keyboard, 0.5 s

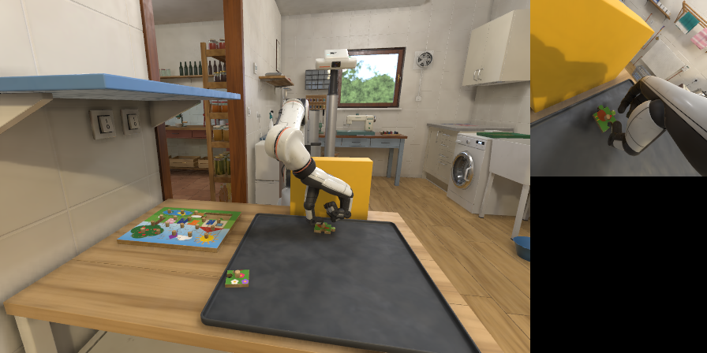R 183 343 717, 5 100 1, 96 -5 26, 10, tips 24 44 155, 25 90 157, 9 61 105, -14 57 94, -30 55 84. Base. Camera 377, 0 26 97, 100 1 0

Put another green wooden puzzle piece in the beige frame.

> a3 f14 w12 x7 thumb 0 6 0 index 0 -5 0
